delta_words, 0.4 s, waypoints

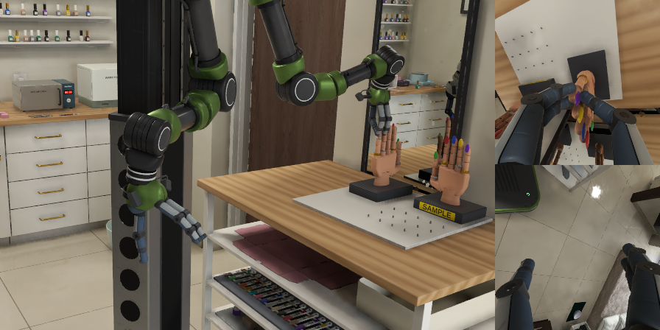R -140 495 1143, 46 87 -19, 80 -50 -33, 126, tips 0 -75 146, 12 74 147, -12 74 147. L 451 405 1947, 7 98 -20, -30 21 93, 6, tips 0 11 144, 12 -10 146, -12 -13 146. Base. Camera 637, 1 27 96, 100 -4 0

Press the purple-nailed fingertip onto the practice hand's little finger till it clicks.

R right 0 L down 15 away 1 tipnear 3 tipright 1 close 6t500485493i500512495m500515494 B500500500
